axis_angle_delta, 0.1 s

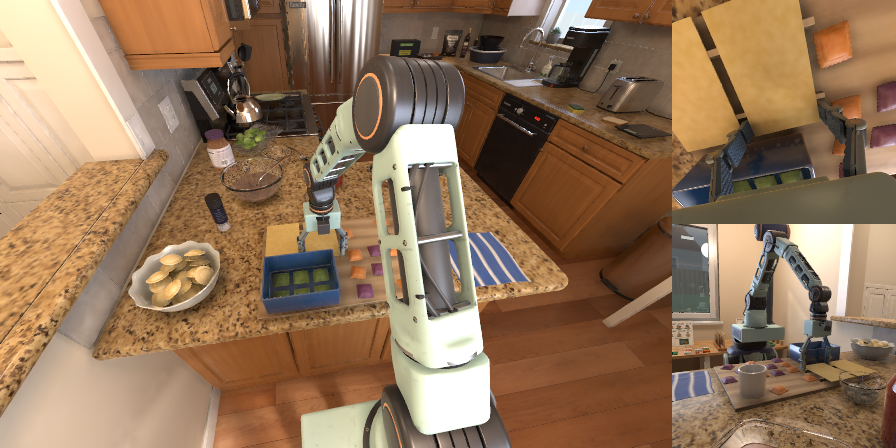R 521 78 943, -1 1 -100, 0 -100 -1, 107. Base. Camera 1 122 1553, 72 -12 -68, -16 -99 0

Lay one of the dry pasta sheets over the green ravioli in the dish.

position: 0.0 0.0 0.2; rotation: -0.92 0.24 0.30 0.1; gripper: 10.6
base: 0.0 0.0 0.0
